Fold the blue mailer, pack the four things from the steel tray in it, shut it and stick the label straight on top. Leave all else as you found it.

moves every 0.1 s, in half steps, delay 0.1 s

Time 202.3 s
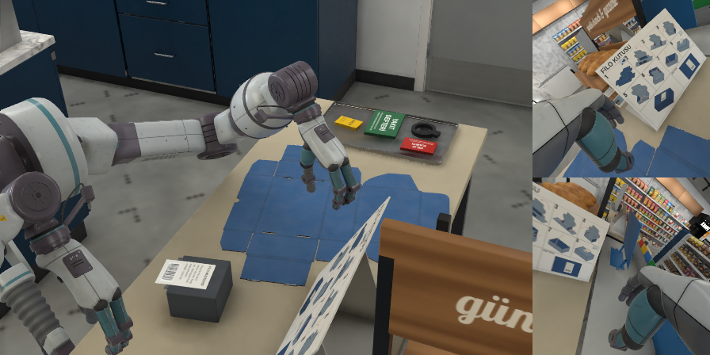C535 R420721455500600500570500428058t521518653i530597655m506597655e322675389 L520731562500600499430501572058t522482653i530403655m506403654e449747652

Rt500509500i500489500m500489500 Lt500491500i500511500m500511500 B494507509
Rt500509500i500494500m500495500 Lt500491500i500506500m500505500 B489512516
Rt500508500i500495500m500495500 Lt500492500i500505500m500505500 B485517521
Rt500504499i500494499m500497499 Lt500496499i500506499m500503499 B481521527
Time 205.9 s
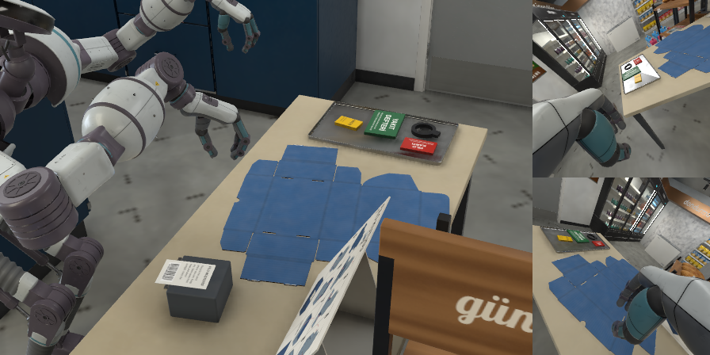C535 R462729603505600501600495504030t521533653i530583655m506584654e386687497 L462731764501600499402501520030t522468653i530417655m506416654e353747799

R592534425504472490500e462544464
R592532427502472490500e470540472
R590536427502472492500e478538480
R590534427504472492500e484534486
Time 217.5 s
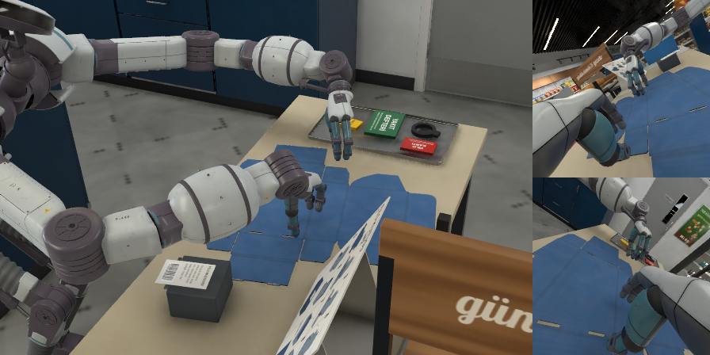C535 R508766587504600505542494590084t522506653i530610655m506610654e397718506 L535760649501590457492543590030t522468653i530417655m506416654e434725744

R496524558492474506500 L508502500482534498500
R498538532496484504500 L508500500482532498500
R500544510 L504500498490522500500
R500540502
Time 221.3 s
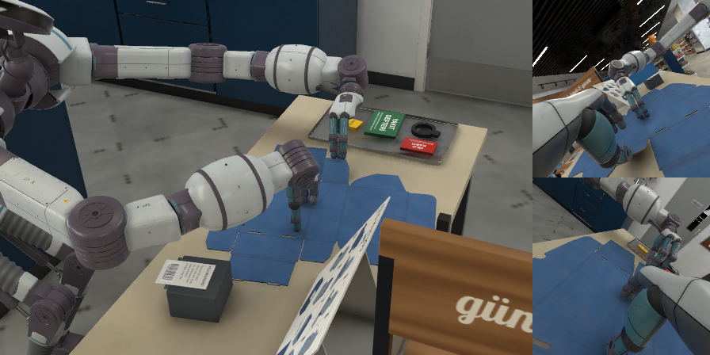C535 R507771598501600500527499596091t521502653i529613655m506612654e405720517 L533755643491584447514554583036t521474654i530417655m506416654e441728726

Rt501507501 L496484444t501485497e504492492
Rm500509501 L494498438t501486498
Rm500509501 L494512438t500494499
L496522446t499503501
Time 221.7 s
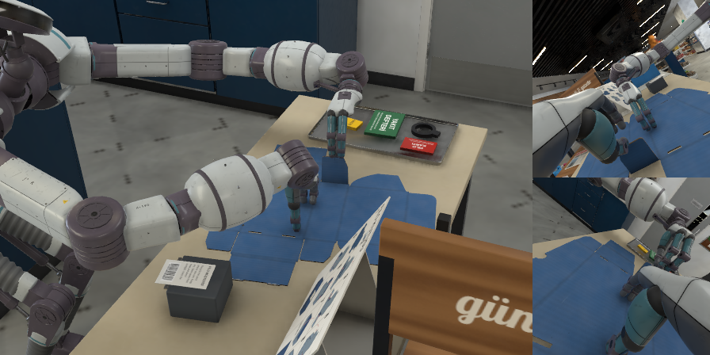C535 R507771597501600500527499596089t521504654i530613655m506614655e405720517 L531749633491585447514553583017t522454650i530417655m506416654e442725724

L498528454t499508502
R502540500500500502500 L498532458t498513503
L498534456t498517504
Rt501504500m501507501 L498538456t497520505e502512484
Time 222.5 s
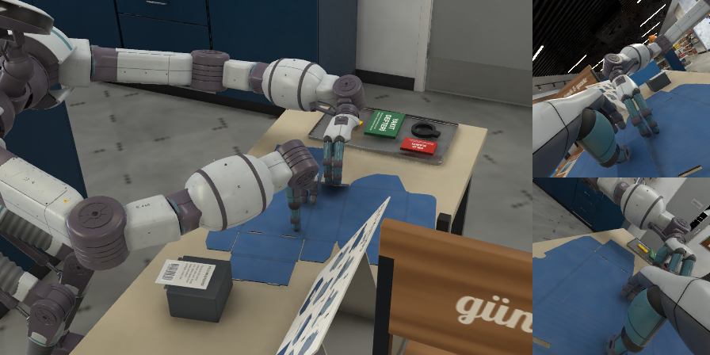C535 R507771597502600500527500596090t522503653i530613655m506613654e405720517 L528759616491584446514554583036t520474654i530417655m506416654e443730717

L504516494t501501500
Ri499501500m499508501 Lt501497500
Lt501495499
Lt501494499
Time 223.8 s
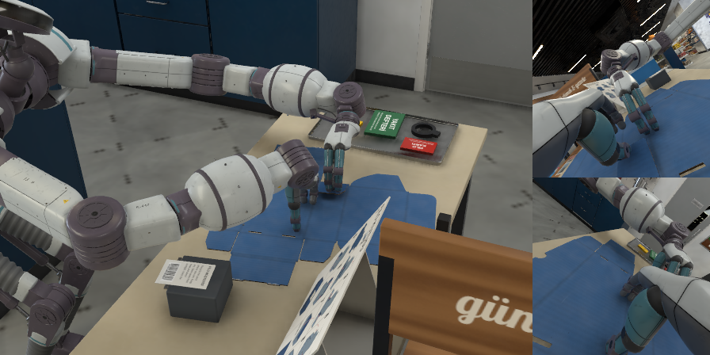C535 R507771597502600500527500596090t521503653i530614655m506613654e405720517 L528762614491584446514554583029t522466653i530417655m506416654e443732715

L506498504506500500500
L506478514522500498500
L506460528534498496500
L506454540540496494500t499501500
L504460552540492496500e500420538
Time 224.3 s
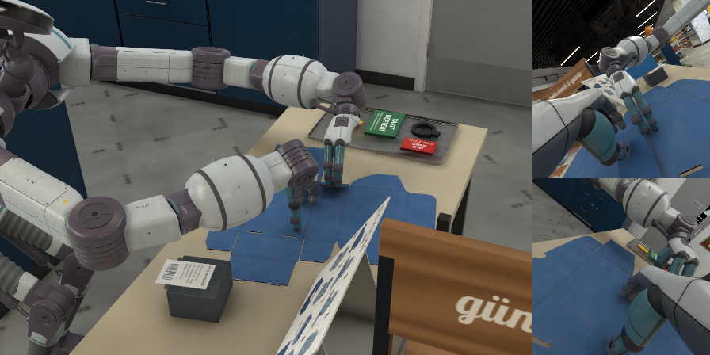C535 R507771597502600500527499596090t522503653i530613655m506613655e405720517 L528757617493590457515543589029t522466653i530417655m506416654e444725717

Rt501504501m499508501 L502462558540488496500t500501500e496422544
L496468558538484498500e490426550
L476480546532476498500
L456492530522468500500
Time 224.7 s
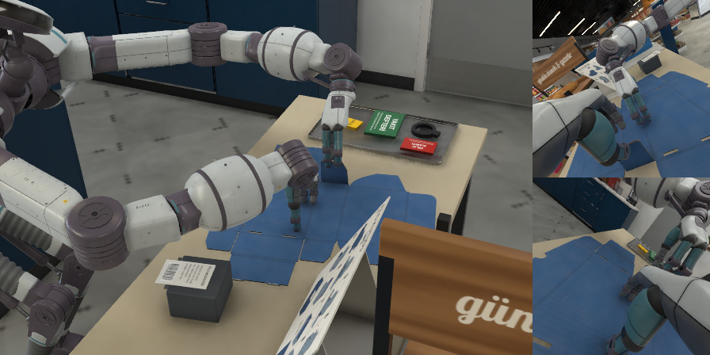C535 R507771597502600500527500596090t521503654i530613655m506613655e405720517 L528749629498599483508517598030t521467653i530417655m506416654e444710725

Rt501504500 L440504516512464502500
Rm500509501 L430512506506462502500
L426516502504460502500e460472578
L424516500504458502500e460466570
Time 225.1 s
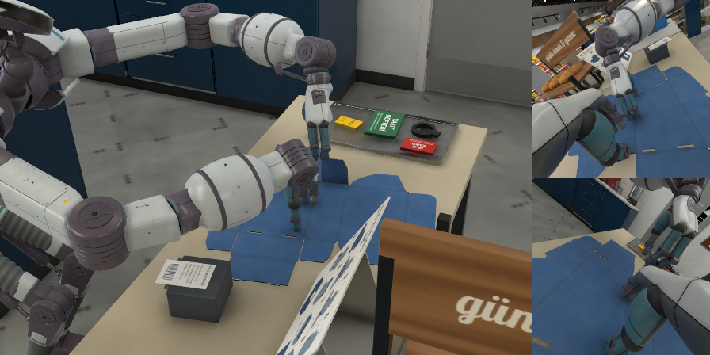C535 R507771597502600500527499596090t521503653i530613655m506613654e405720517 L516748634501600495484505599030t521467653i530417655m506416654e437703743

L426514500502458504500e464466558
L426518500502460504500e468472548
L428516502504460502500
L428516496502460500500
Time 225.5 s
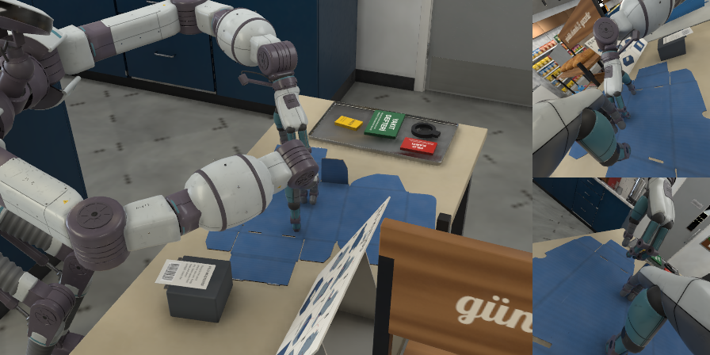C535 R507771597502600500527499596090t521503653i530613655m506613654e405720517 L500750634501600497456503590030t521467653i530417655m506416654e429696755

R502544500 L432516484498460494500
R502546500 L436518472492464488500
R502548500m499509501 L442518462488468482500
R502552500 L448520456484470478500
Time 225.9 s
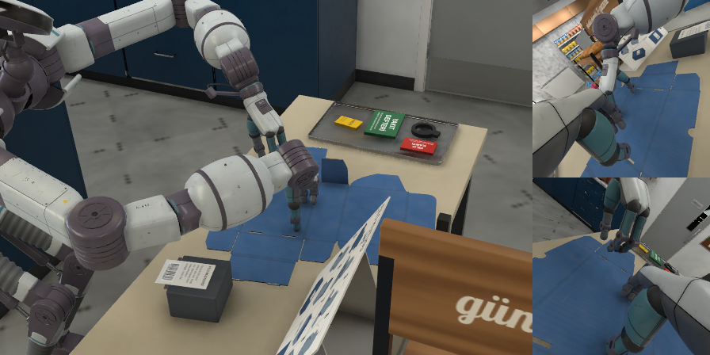C535 R507771597502600500527500596090t521503653i530613655m506613654e405720517 L485753632506600497434506575030t521467653i530417655m506416654e425694761

R502554500 L452520452484470476500e514530484
R502556498i500501500e498516502 L452520450484470476500
L452520450484472476500
Ri500501500 L452520450484472476500
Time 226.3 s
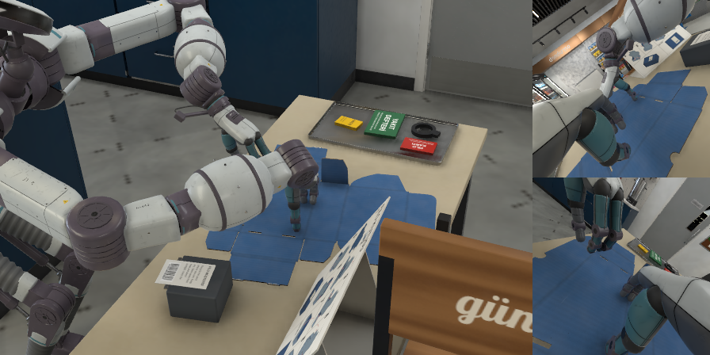C535 R507771597502600500527500596090t521502653i530613655m506613654e405720517 L473755622523597489422525557030t521467653i530417655m506416654e427700759

L452524450484470476500
Rm500510502 L452522450484470476500
L452522448486470476500e549562396
L460520456488474480500e543550398
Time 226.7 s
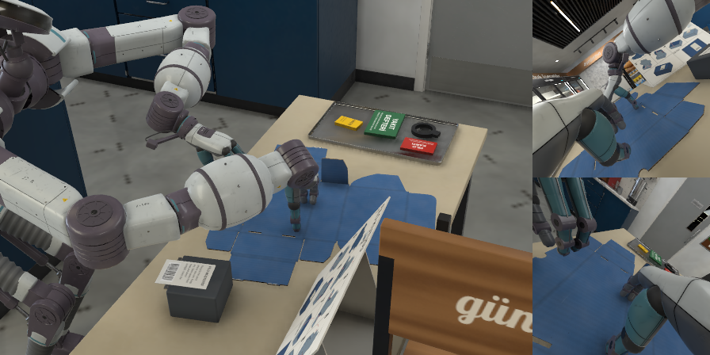C535 R507771597502600500527500596090t521503653i530613655m506613654e405719517 L463757613542589484419545537030t521467653i530417655m506416654e435712746

L480516474494484488500
hold
R502556500 L510508500
hold
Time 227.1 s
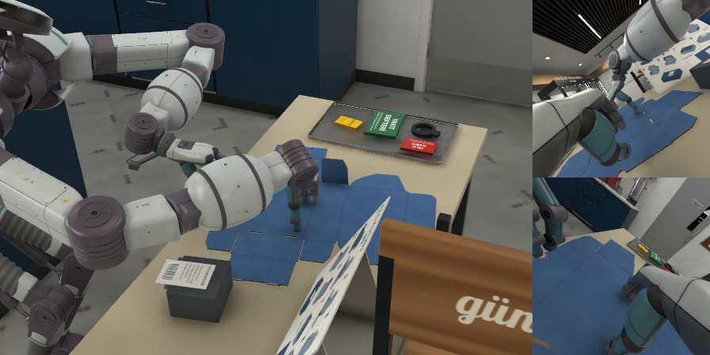C535 R507771597502600500527500596090t521503653i530613655m506613654e405720517 L457759607552584484420555524030t522467653i530417655m506416654e440718733

Rt501505501
hold
hold
L510506500
hold
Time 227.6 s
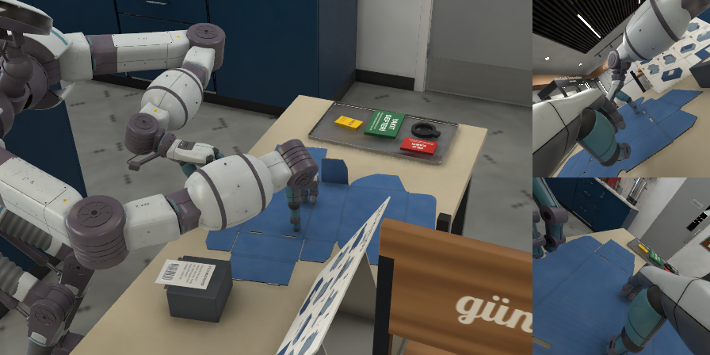C535 R507771597502600500527500596090t521502653i530613655m506613654e405720517 L457759607552584484420555524030t522467653i530417655m506416654e440718733

hold
Rm499511502
hold
Rt502505501 L508508500500500500500
L496524506496500488500
L484544514492500474500e492544500
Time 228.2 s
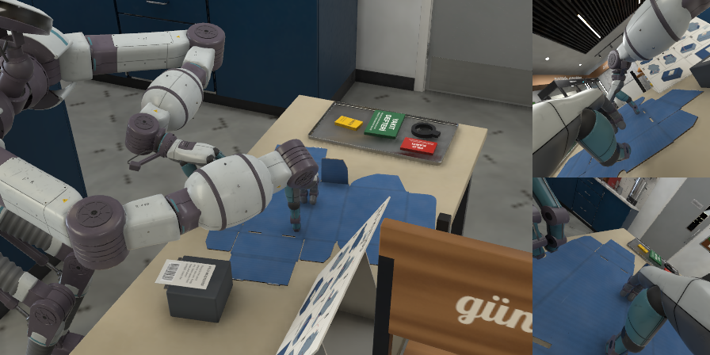C535 R507771597502600500527500596090t521503653i530613655m506613654e405720517 L457759607553583484420555524030t522467653i530417655m506416654e440718733

L482554514492500472500e492552498
L492548506494500476500e494544494
L502534500496500486500e496530492
Le498512496
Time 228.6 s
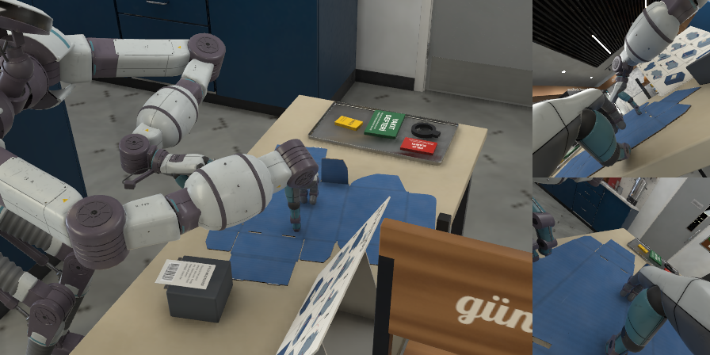C535 R507771597502600500527500596090t521503653i530613655m506613654e405720517 L454767609567571480432570521028t522465653i530417655m506416654e439727733

Lt500504501
Lt500506501
Rm500512501
L510512498t499507502
L514512498t499508502
Rt502505500 L522512496t499509502
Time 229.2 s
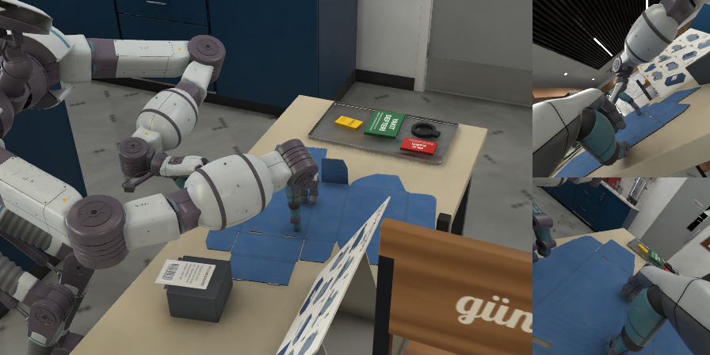C535 R507771597502600500527500596090t521503654i530614655m506613654e405719517 L454767609568571480432571520026t522463652i530417655m506416654e439728733

Ri500499500 L532512494t499510502
L538510494t500510502
L534510496e502492500
L528512498e502492498
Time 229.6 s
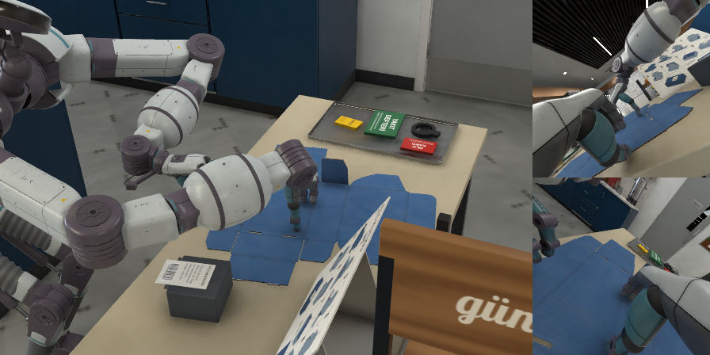C535 R506771597503600500527500596090t520503653i530614655m505614654e405720517 L456765608567571480432570521034t521471654i530417655m506416654e438728733

Rt504504501 L524510498
L522504498t501499500
Rm501511502 L522498498t501497500
L522488498t500494499
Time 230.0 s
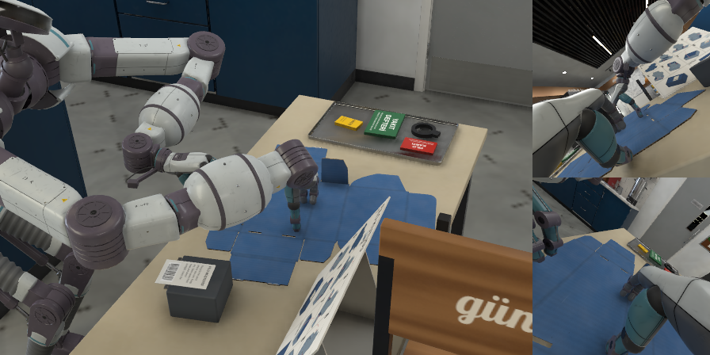C535 R507771597502600500527500596090t521503653i530613655m506614654e405720517 L457764608567572480431570521039t521477655i530417655m506416654e439726733

L526478498t500490499e502480502
L530468496t500485498e504472504
L540464494t500481498e502470504
L550462494t500477497e500470506
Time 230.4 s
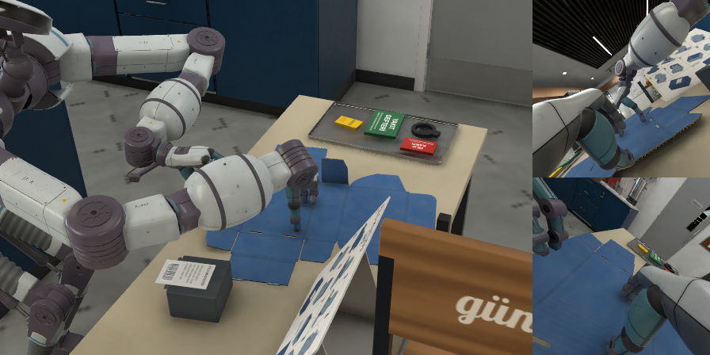C535 R507771597502600500527500596090t521503653i530613655m506614654e405720517 L459758608567572480431570521046t521483655i530417655m506416654e439722733

L562466492t501473496e500472506
Rt504503501m501510501 L570476490t502470495e500478506
Rm502509501 L578490488t503470494e500484504
Rt507502501 L582508486t503478495e500494502
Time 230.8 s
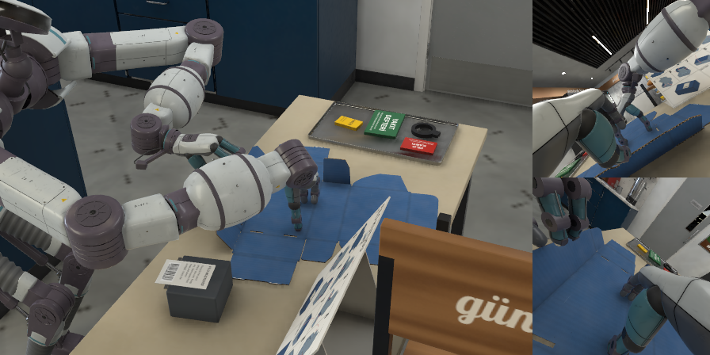C535 R507771597503600500527499596090t518504653i530613655m504616655e405720517 L466749607566573481431569521026t521463652i530417655m506416654e440716735

Rt507502501m502507501 L562514488t500503501e500502498
Rt507503501m502507502 L548516490498500500500t499513503e500504498
L544520492502500510500t499514504e502494498
Rt507502501 L546522490504500518500
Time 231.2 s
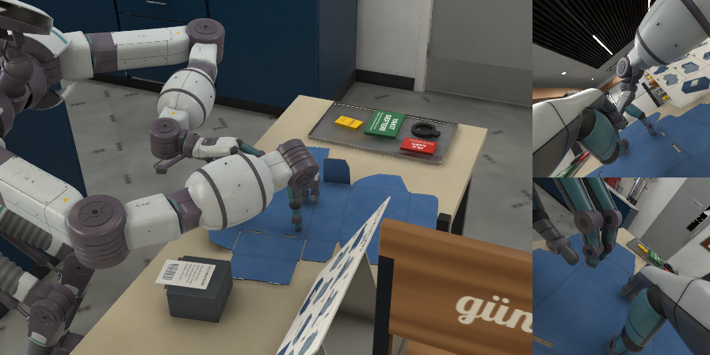C535 R507771597503600500527500596091t520503653i530613655m506615654e406719517 L478751604567572480431569520024t521461652i530417655m506416654e440715734

Rm501506502 L546522490506500522500t500504501
L544520490506500520500
Rt506501500m501506501 L542522492504502518500e502486494
Rt503503500i500498500m500501500 L536522494502502514500
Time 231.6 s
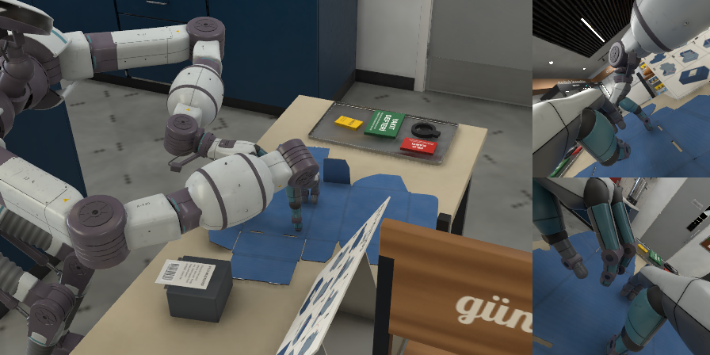C535 R507771598503600500527500596091t520503654i530613655m506615655e406719517 L485755602556581484422558523030t521467653i530417655m506416654e441713733

Rt502507500i500495500m500498500
Rt502508501m500496501 L510510498
Rt502507501i500497501m501497501
Rt502505501i501498501
Ri501499501
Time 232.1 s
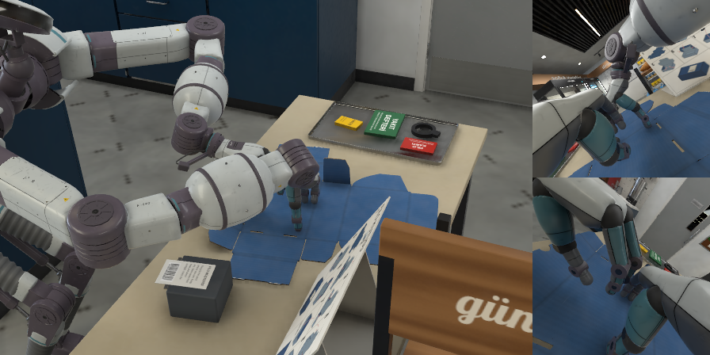C535 R507771598502600500527499596091t519502653i529612654m505614654e406719518 L488757602552584484420555524030t521467653i530417655m506416654e441712733

Rt503504500m501498500
Rt503503500i501500500
Rm501499500
hold
Rt503502501
Ri501500500
hold
L504506498
L478496504
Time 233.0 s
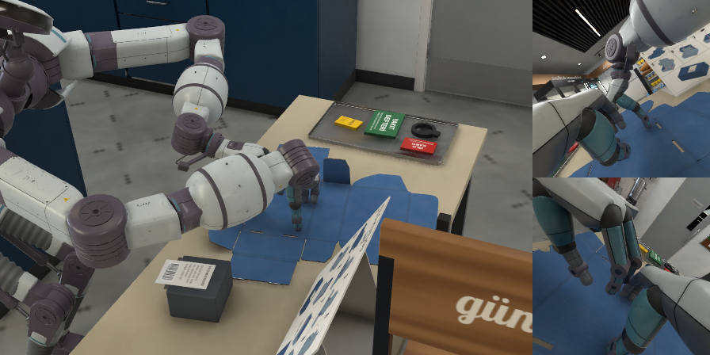C535 R507771598502600500527500596091t519502652i529612654m505614654e406719518 L488757602552584484420555524030t521467653i530417655m506416654e441712733

L446482510e496490508
L426474514e496484510
L422474514e498484506
L420488516e498496502
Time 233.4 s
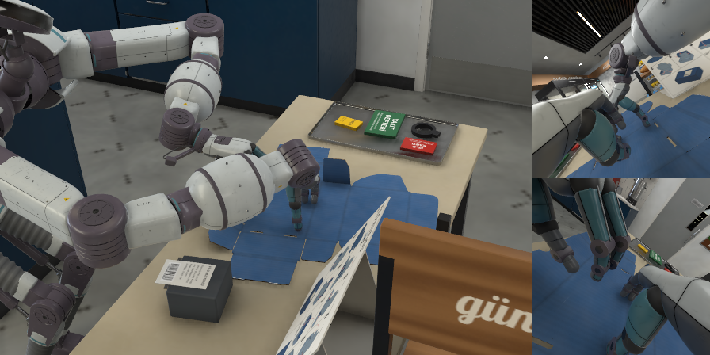C535 R507771598502600500527500596091t519502653i529612654m505614654e406719518 L478753604553583483420555524030t521467653i530417655m506416654e440710734

L418504516e500504498
L420522516e502510492
L422532514e504520486
L448528508
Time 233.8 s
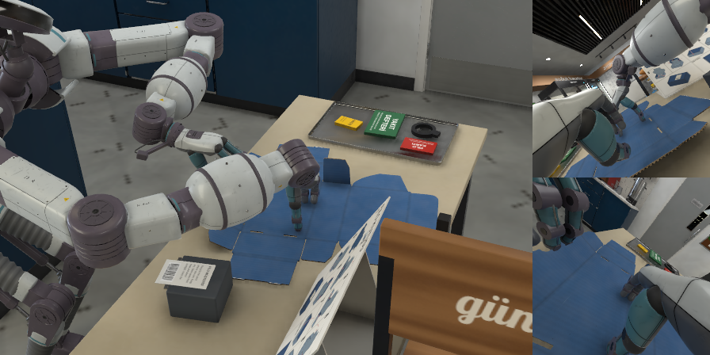C535 R507771598502600500527500596091t519502653i529612654m505614654e406719518 L461752608553583483420555524030t521467653i530417655m506416654e440711735

L480518502
hold
hold
hold
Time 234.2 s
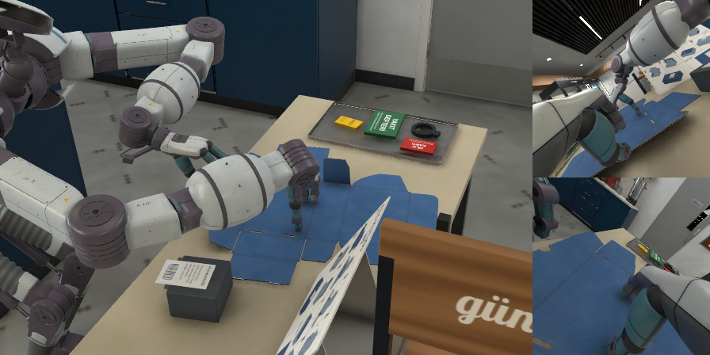C535 R507771598502600500527500596091t519502653i529612654m505614654e406720518 L453755609553583484420555524030t521467653i530417655m506416654e440714734

L512526500498500488500
L516548502494500476500
L514562504492500474500e494550498
L514554502494500480500e496538496
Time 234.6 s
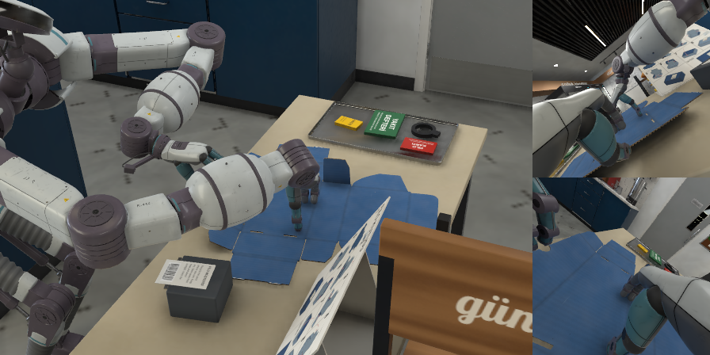C535 R507771598502600500527500596091t519502653i529612654m505614654e406720518 L455760609561577482426563522030t521467653i530417655m506416654e440718734

L520536498496500488500e498520498
L530518494
L536506492502500504500
L538500492504500510500
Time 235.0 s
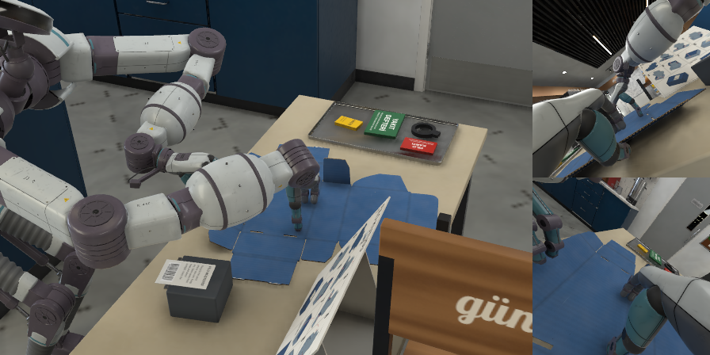C535 R507771598502600500527500596091t519502653i529612654m505614654e406720518 L459765609566572480431569521030t521467653i530417655m506416654e439723733

L536490492506500520500e502466508
L534478492508500528500e504448508
L536472492510500534500t500499500
L536474492510500536500t500498500
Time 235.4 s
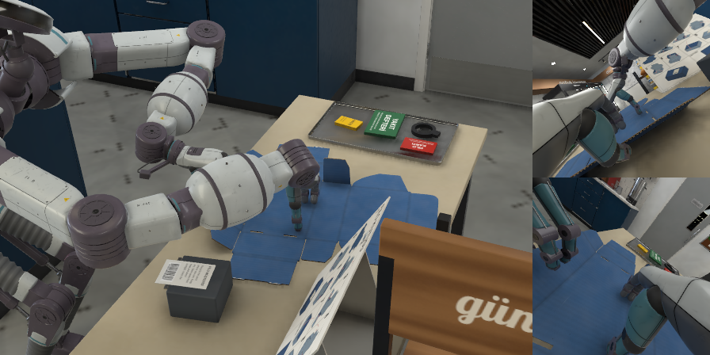C535 R507771598502600500527500596091t519502653i529612654m505614654e406719518 L464762608555582484422558524032t521469654i530417655m506416654e440717734

L540478492510500536500
L542480490510500534500t500495499e504452498
L540486490508500530500e504458494
L536490490506500526500t500493498e504468492
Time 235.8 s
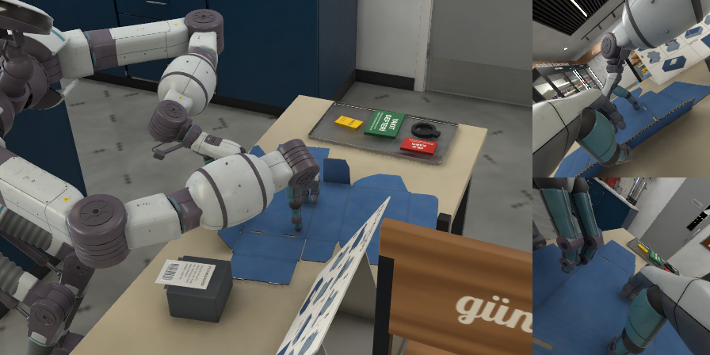C535 R507771598502600500527500596091t519502653i529612654m505614654e406719518 L470758606535593490411536527034t521472654i530417655m506416654e440708734

L534494492506500522500t500492498
L536494494504500518500t500491498
L542492492500500500500t500491498
L548492492494500480500t500490498
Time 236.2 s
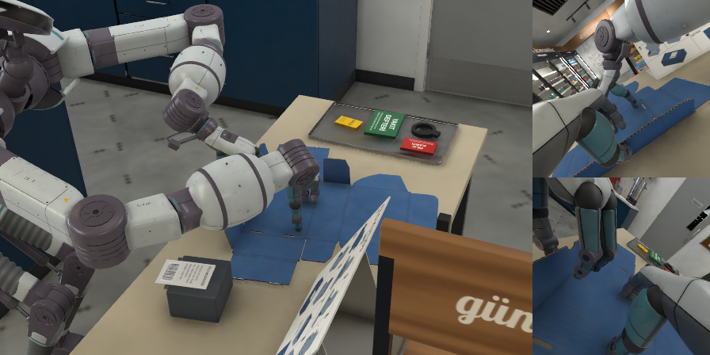C535 R507771598502600500527500596091t519502653i529612654m505614654e406720518 L475756605522597494407523528033t521471653i530417655m506416654e441703732

L550500492490500466500e498518504
L548508492488500462500t500490499e498524504
L548520492490500466500
L544530492492500470500
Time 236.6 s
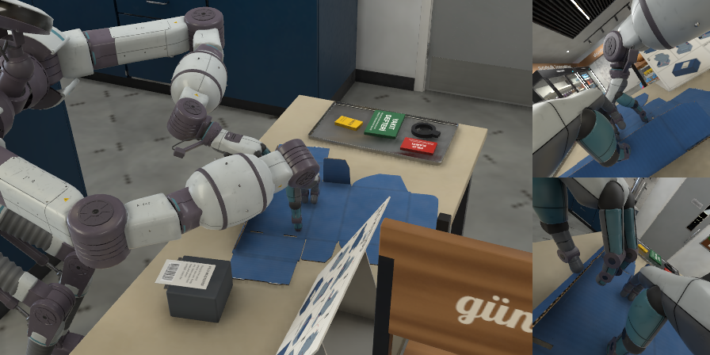C535 R507771598502600500527500596091t519502653i529612654m505614654e406719518 L484754603543590487414544526030t521467653i530417655m506416654e441705733

L532526494494500482500t501493499
Lt501496499
L512512498
L512514498500500498500t501497499
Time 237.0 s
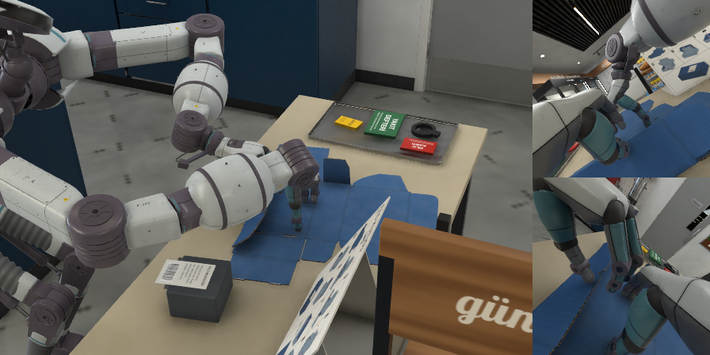C535 R507771598502600500527500596091t518502653i529612654m505614654e406720518 L488756602551584484419554524027t521464653i530417655m506416654e441711733

hold
Lt501497499
Lt501498500
L492500502t502498500
L458474508e496484512
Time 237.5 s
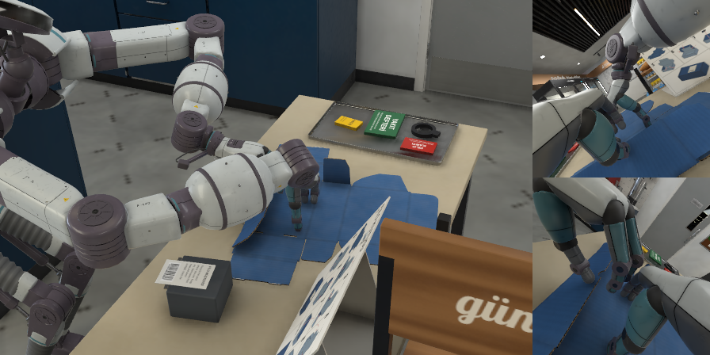C535 R507771598502600500527500596091t518502653i529612654m505614654e406720518 L488756602552584484420554525028t521465653i530417655m506416654e441711733

L430456522500502502500t501500500e490470526
L422452538502506504500t501501500e482462544
L442472564506512510500t500502500e462470582
L481490590510520518500t500502500e437468616
